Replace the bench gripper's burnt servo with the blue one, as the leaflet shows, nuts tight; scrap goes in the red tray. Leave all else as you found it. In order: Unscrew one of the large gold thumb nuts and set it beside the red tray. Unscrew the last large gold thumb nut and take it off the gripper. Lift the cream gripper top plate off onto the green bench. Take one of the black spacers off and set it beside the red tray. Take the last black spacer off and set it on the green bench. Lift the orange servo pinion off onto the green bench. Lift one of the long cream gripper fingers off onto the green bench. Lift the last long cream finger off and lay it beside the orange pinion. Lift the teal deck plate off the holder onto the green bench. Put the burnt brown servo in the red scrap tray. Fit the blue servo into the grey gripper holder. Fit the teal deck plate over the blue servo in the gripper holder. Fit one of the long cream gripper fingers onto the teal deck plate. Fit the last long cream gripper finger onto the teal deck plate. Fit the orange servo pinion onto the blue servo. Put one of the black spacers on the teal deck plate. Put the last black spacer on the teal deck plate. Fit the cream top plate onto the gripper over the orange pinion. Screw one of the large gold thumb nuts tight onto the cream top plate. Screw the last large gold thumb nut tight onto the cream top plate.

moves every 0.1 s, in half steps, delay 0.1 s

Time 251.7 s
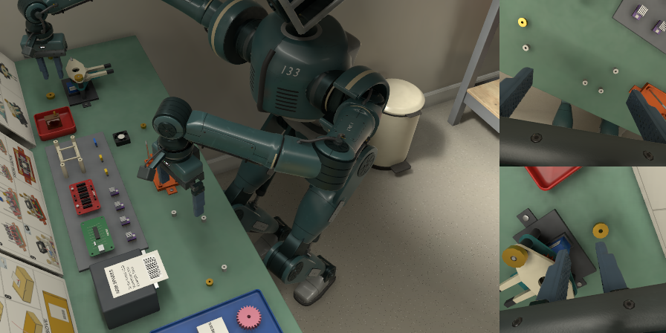C546 R355732563501600499401501485031e417673603 L462713434500600500433500574110e535675425

R477564502500484500500
R490552501500492500500
R497528500
R500510500
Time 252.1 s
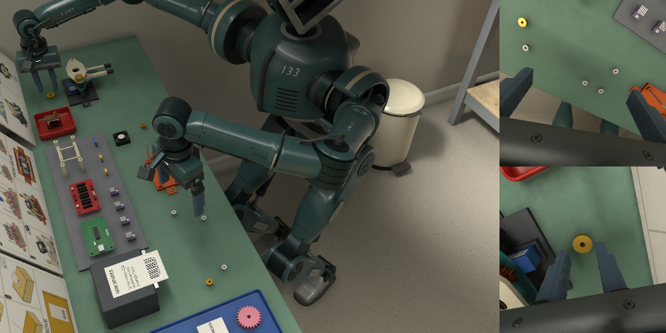C546 R349743564501600499404501471031e414678598 L462713434500600500433500574110e535675425

hold
hold
R500500500
R500502500
R501510499501498501500
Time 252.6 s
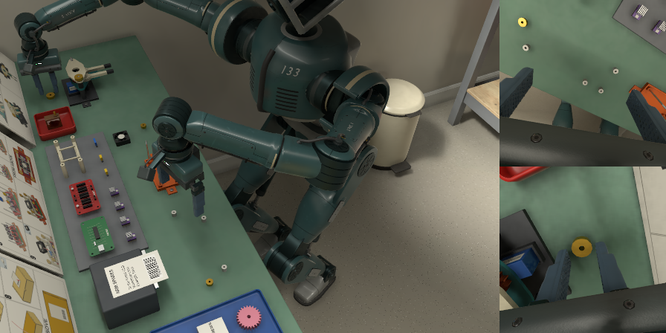C546 R349745563501600498404500471031e414678598 L462713434500600500433500574110e535675425

R503518497500496503500
R503520497499496501500e499498499
R500518500500498500500e499498493
R500508500e499496493
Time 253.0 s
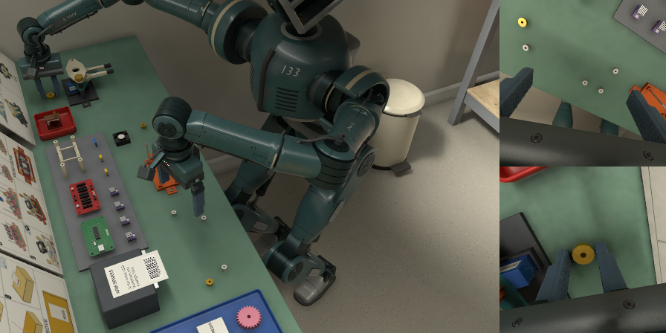C546 R349749563500600498405499469031e414678598 L462713434500600500433500574110e535674425

Re499500499
R500500500
R499502501500500500481
R500500500
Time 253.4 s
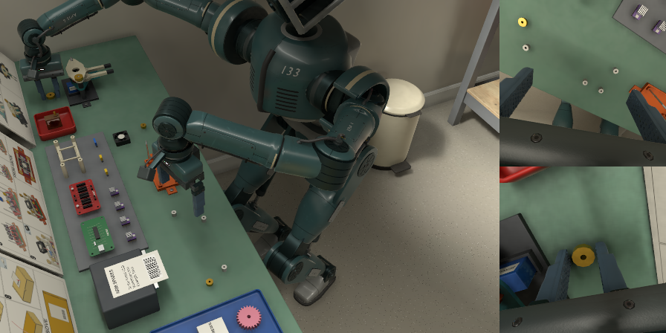C546 R349750563500600499405499469031e414678598 L462713434500600500433500574110e535675425

hold
hold
hold
hold
R499476501
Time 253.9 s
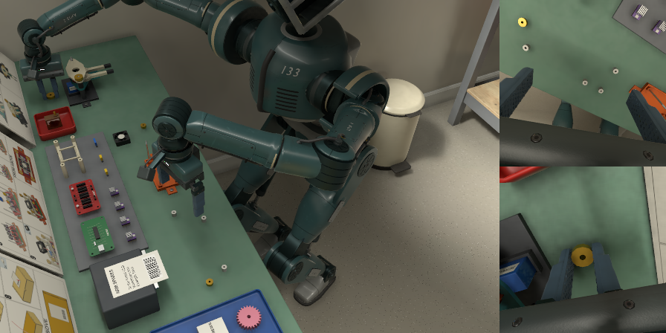C546 R349750563500600499405499469023e414678598 L462713434500600500433500574110e535675425

R501450504500494500500
R509432516500472500500
R520426530501450499500
R527436540501432499500
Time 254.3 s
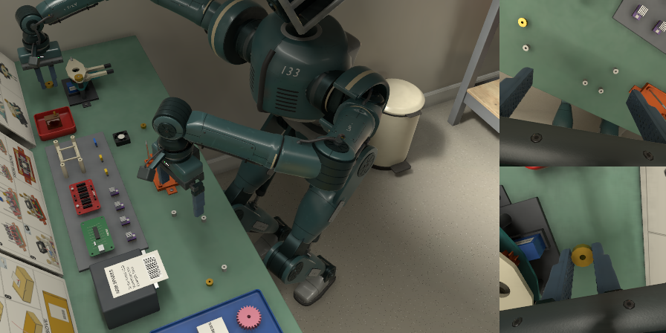C546 R351739566499600498411499455023e415675600 L462713434500600500433500574110e535675425

R531454545501422499500
R533462549501416499500
R533462549501416499500
R531464548501418499500e523524553
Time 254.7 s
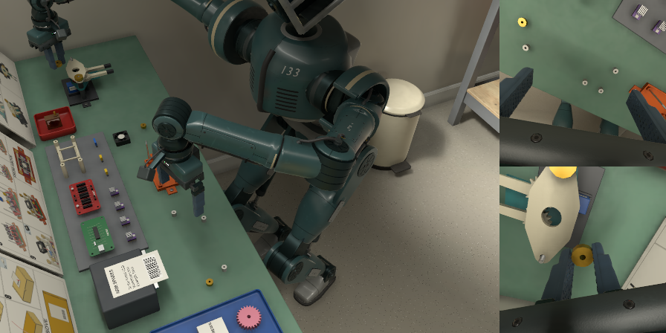C546 R357728575499600498452498412023e421673613 L462713434500600500433500574110e535675425

R531468545501420499500
R525492535500438497500
R516516523500458497500
R508524512501478499500
